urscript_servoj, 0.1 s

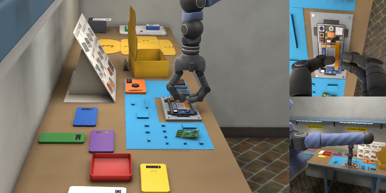R joints 94 55 -114 103 -69 -3 -58, 713 -404 38, 0 0 -100, -96 -27 0, 12, tips 0 -18 158, 15 17 160, -15 17 160. Torso joints 743. Base. Camera 514 1229 622, 20 -92 -33, -97 -22 3
servoj([1.6403, 0.9604, -1.9959, 1.8060, -1.2010, -0.0526, -1.0119])
rq_move(234)
set_thumb([0.000, -0.018, 0.158])
set_index([0.015, 0.017, 0.160])
set_middle([-0.015, 0.017, 0.160])
set_torso([0.743])
set_base([0.000, 0.000, 0.0000])

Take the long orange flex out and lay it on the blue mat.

servoj([1.6312, 0.9596, -1.9955, 1.8006, -1.1928, -0.0540, -1.0160])
set_base([0.000, 0.000, 0.0001])
